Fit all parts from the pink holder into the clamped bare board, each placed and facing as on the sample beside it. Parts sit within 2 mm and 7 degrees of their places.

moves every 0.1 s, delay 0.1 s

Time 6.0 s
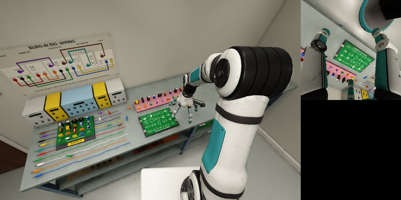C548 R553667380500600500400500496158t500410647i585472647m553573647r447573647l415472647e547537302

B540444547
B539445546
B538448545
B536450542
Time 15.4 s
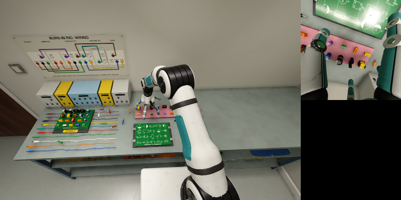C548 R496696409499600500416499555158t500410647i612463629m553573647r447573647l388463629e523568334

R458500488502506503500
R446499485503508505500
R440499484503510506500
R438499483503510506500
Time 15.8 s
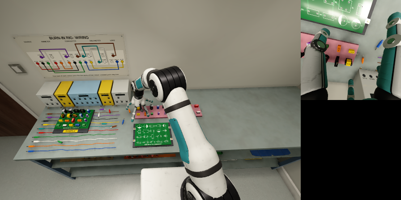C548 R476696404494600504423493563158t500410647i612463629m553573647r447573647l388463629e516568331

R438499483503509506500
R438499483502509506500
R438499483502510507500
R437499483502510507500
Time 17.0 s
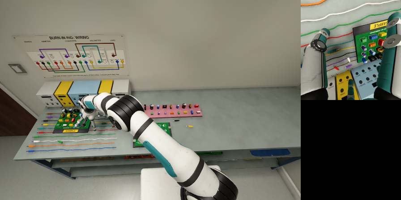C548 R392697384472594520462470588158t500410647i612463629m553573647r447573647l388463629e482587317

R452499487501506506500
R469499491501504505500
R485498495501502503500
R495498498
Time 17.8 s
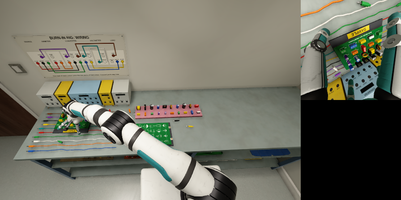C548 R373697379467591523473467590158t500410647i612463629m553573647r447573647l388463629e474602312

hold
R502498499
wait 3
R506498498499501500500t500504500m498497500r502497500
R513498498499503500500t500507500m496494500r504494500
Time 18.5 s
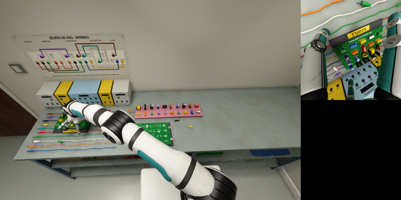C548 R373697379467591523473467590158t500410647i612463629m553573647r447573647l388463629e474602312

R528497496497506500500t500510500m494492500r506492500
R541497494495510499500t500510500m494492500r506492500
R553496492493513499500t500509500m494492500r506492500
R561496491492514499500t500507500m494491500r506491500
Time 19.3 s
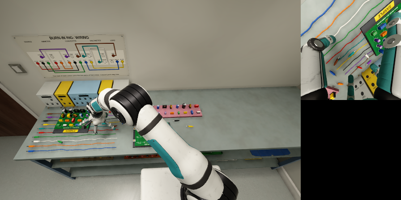C548 R415696374475595517505484599119t500429647i612463629m539553647r461553647l388463629e488571313

R565497492493516497500t500508500m493491500r507491500
R566497492493516497500t500508500m493491500r507491500
R566497491493517497500t500508500m494492500r506492500
R565497491494517497500t500508500m497496500r503496500
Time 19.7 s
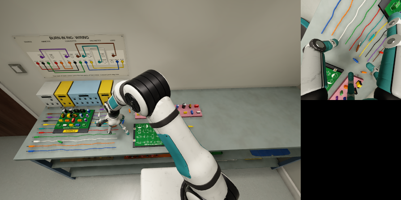C548 R443695370482598512529494595095t500439647i612463629m531543647r469543647l388463629e500559313

R565497492494516496500t500508500m498497500r502497500
R565497492494516496500t500509500
R565497492495517496500t500505500
R565497491495517496500t500505500
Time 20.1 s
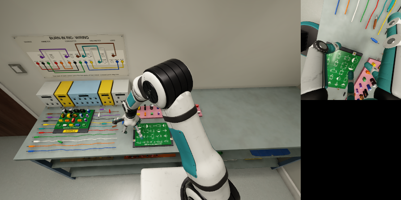C548 R471694366489599507552500585083t500449647i612463629m528539647r472539647l388463629e512550312

R565498491496516495500t500503499i500500501m498497499r502497499l500500501
R565498492496516495500t500502500i501500500m500499500r500499500l499500500
R560497493496515496500t500501500
R554497494497514496500
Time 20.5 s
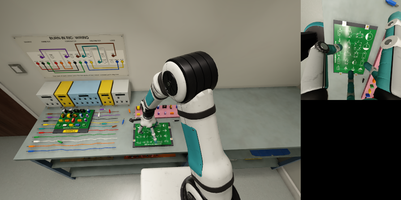C548 R499693363496600502571501570078t500452647i613463629m528538647r472538647l387463629e523545312

R538498495498510496500
R521499497499505497500
R508499498
R503499499
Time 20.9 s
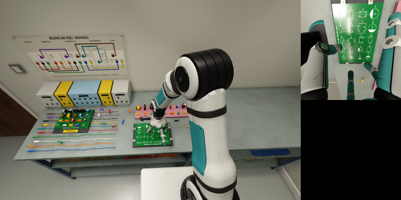C548 R513693361500600500580500560079t500452647i613463629m528538647r472538647l387463629e530542311

R501499499500500500500
hold
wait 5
R499499503500499500500t500501500m499499500r501499500
R495499508500496500500t500505500m497496500r503496500
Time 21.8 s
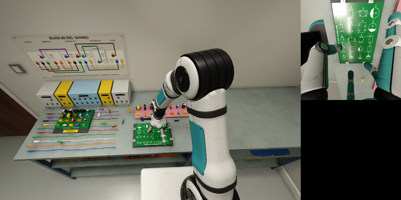C548 R513693361500600500580500561079t500452647i613463629m528538647r472538647l387463629e530542311

R486499519500489500500t500508500m495494500r505494500
R478499530500482500500t500510500m493492500r507492500
R472500538500478500500t500511500m493491500r507491500
R469499542500475501500t500511500m493490500r507490500
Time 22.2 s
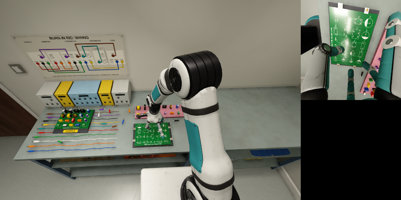C548 R505693372501600500566500575062t500461647i613463629m523532647r477532647l387463629e527546315

R467498544501474501500t500512500m493490500r507490500
R467498544501474501500t500512500m493490500r507490500
R468499544500474500500t500507499m496495499r504495499
R468499543500475500500t500508497i498501502m495493497r505493497l502501502
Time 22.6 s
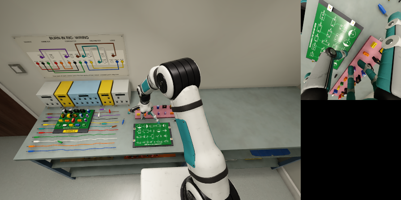C548 R491692391500600499532500595035t500475647i613463629m515521647r485521647l387463629e521556324

R470500540501477501500t500502500i500501500m499498500r501498500l501500500
R475502534501480501500t500501500i500500499m499499500r501499500l500500499
R484509523501487501500t500508497i498501502m495494497r505494497l502501502
R492517511501493500500t500500501i501499499m499499500r501499500l498500499
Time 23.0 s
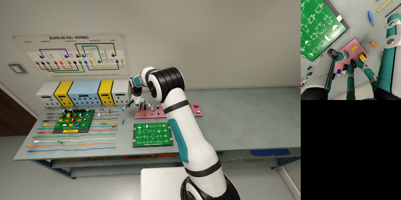C548 R479694408500600499500501600027t500479646i612464630m513518646r487518646l389464630e515569332

R498523503t500501499m499498499r501498499l499500500
R500526500t500506497i497501503m496495497r504495497l503501503
R501525499t500499501i500500499m501501501r499501501l500499500
R501522499t500505499i498501502m498497499r502497499l501500501
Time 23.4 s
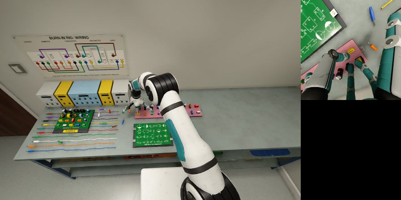C548 R477704410501600500496500600016t500485644i611464630m509513644r491513644l388464631e512578336

R501516499t500507496i495501504m496495497r504495497l503501503
R501510499t500497502i502499498m502502502r498502502l499500499
R501503499
Rl497499497
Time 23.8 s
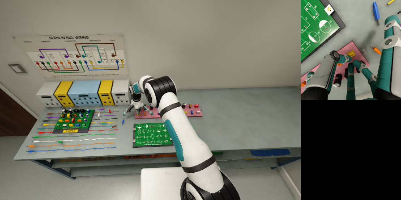C548 R477711410500600500496500600013t500486644i610464632m509512644r491512644l390464632e511583338

R501499499
hold
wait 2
R501507499
R501515499
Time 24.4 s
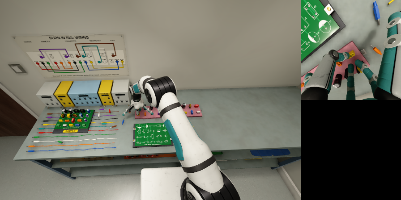C548 R477711410500600500496500600023t500481647i613463629m512516647r488516647l387463629e511583338

R501515499
R501511499t500502500m499499500r501499500
R501507499t500506500m497496500r503496500
R501504499
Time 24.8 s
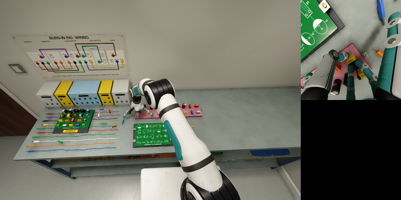C548 R477718409500600500496500600023t500481647i613463629m512516647r488516647l387463629e511588340

Rt500506500m497496500r503496500
Rt500506500m497495500r504495500
R501499499t500502500m497495500
R501498499t500502499m499498499r501498499
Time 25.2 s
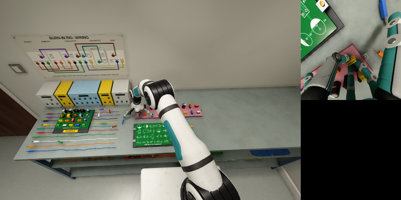C548 R477719410500600500496500600012t500487648i613463629m509512647r491512647l387463629e510589340

R501495499t500507495i498501502m497496496r503495496l502501502
R501491498t500512493i496502504m495493494r505493494l506502505
R501487494t500514491i494502505m493491493r506491493
R502485488t500513493i494502505m494491494l506502505
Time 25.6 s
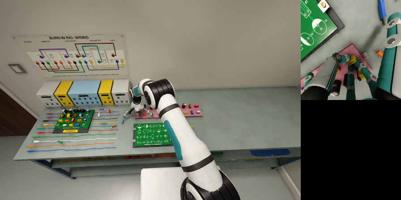C548 R477717409500600500496500600009t500488647i611464630m508511647r493511647l389464631e511587339

R504489471i494502505l506502505
R505495455t500512493i494502505l506502505
R506498443i494502504l506502504
R506499437i494502504r505491495l506502504
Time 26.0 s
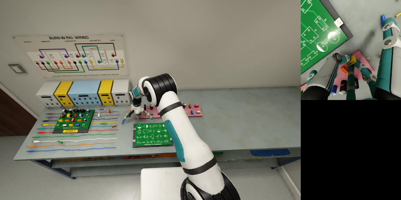C548 R478713398500600500496500600009t500489647i605466636m507511646r493511646l396466637e510577334

R507499435i493502504l507502504
R507500438i493502504m495490494l507502504
R505500450i493502504r505490494l507502504
R504501465i494502503l507502503
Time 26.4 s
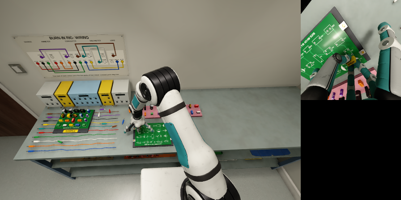C548 R480713371500600501496499600009t500489646i597469641m507511646r493511646l404469641e509564325

R503502481i495502503l505502503
R502504493
R501503498
R501502499
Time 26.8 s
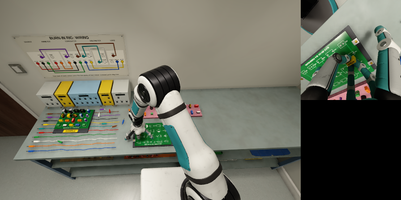C548 R481715361500600500496500600009t500489647i591471644m507511646r493511646l410471645e508561322

hold
hold
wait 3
Ri499500500m496490494r504490494
hold
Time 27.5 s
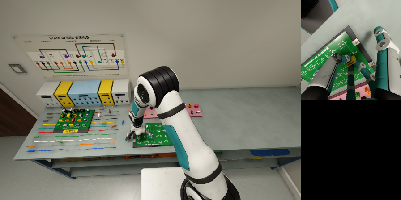C548 R481715361500600500496500600009t500489647i590471645m507511646r493511646l411471645e507562322

hold
R501502498500501501500
R501505498500503500500
R502506498
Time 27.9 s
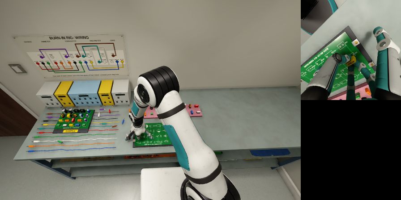C548 R481716361500600500497500600008t500489647i589471645m507510646r493510646l411471645e507562323

R501505499
R501504499
R501503499
hold
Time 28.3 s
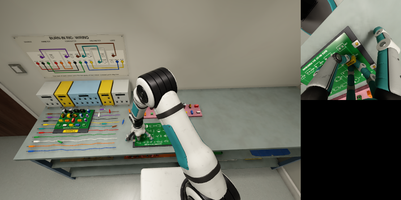C548 R482719361501600500499500600008t500489647i589471645m507510646r493510646l411471645e506564324

R501500499
Rm497490495r503490495
hold
Rt500509495m497492496r502492496
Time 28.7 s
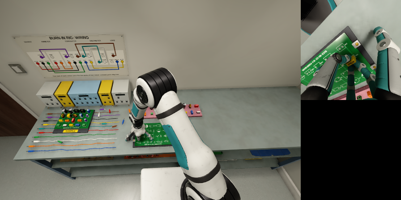C548 R481719361500600500499500600008t500489647i589471645m508510646r493510646l411471645e506564324

Rt500503499m499497499r501497499
Rt500499500m500500499r500500499
Rm500501500r500501500
Rt500499499m501501499r499501499
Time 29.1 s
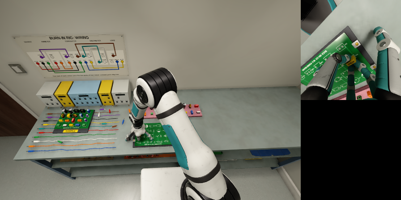C548 R481719361500600500499500600011t500487647i589471645m508511646r492511647l411471645e506564324

Rt500499500
Rt500496500i502499499m502502500r498502500l498499499
Rt500491500i509497495m505506500r495505500l491497495
Rt500490500i513496492r495506500l487496492
Rt500491500i517495489m503503500r497503500l487496492
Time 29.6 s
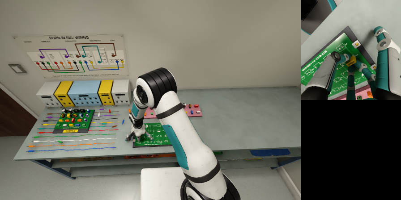C548 R482719361500600500499500600017t500484646i591470644m510514646r491514646l408470644e506564324

R501498499t500494501i514495490m501501501l487496491
R501493499i509497494l489496491
R501486500t500503499i507498495m499498499r501498499l492497493
R503481503t500509496i500500501m496495497r503495497l499499499
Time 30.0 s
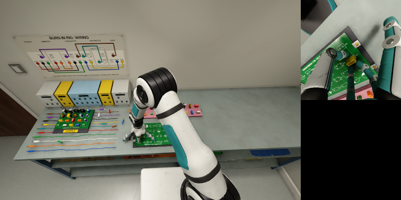C548 R482718361500600500499500600029t500475647i608465633m513517647r488517646l393465634e507564323

R506478510t500503500i503499497m500499500r500500501l497499497
R513482525t500501500i501500499m499499500r501500500l499500499
R519489540500499501500t500503499i499500501m498497499r502497499l502501502
R525496550t500498501i503499497m501502501r499501501l498499498
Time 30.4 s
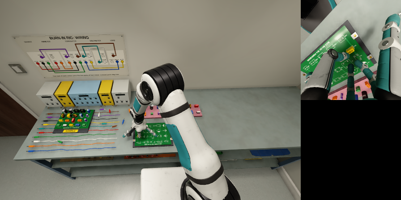C548 R484710367500600500499500600023t500480646i610464632m511515646r489515646l389464631e511559323

R527498556500499500500t500499501
R528499557
R528499557501499500500i504499496
R526499552
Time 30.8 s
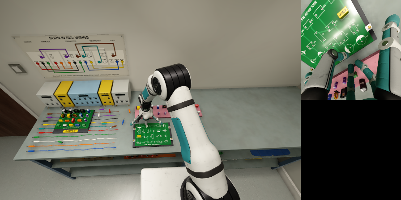C548 R495709390500600499497501600024t500479646i610464632m512516646r488516646l388463629e519566332

R522500545
R515502529501499499500
R508503515
R503503505
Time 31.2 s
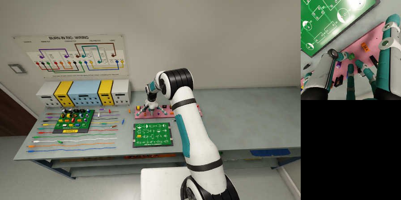C548 R504710409500600499496501600025t500479646i610464632m512517647r488516647l387463629e525575339

hold
R501500499
hold
hold
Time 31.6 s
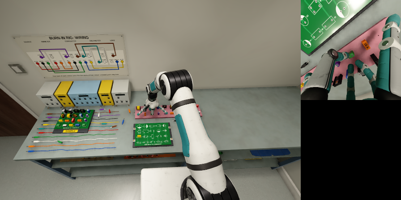C548 R505711411500600500496500600025t500479646i610464631m512517647r488516647l387463629e525577340

hold
hold
hold
R500499499
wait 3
R501507499
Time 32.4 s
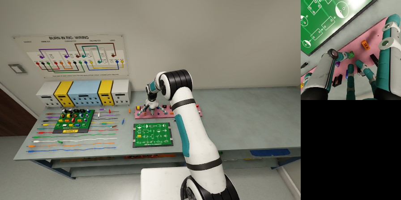C548 R505711411500600500496500600025t500479646i610464631m512517647r488516647l387463629e525577340

R501514499
R501515499
R501511499t500501500i502499498m499499500r501499500
R501508498t500504500m497496500r503496500
